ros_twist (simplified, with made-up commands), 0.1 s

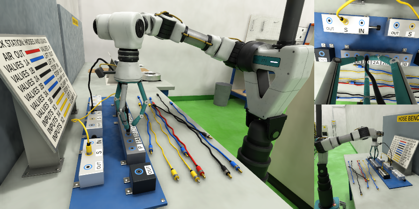R 610 9 92, 0 0 -100, -44 -90 0, 21, tips 0 -17 199, 15 8 199, -14 9 199. Base. Camera 682 523 354, -29 -89 -35, -96 29 6

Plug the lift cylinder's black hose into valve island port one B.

twist: {linear: {x: 0.009, y: 0.004, z: -0.005}, angular: {x: -0.04, y: -0.03, z: 0.00}}
gripper: {position: 0.020}
thumb: {thumb_x: 0.000, thumb_y: 0.014, thumb_z: -0.007}
index: {index_x: -0.021, index_y: -0.010, index_z: 0.000}
middle: {middle_x: 0.011, middle_y: -0.011, middle_z: 0.000}
cmd_vel: {linear: {x: 0.000, y: 0.000}, angular: {z: 0.00}}
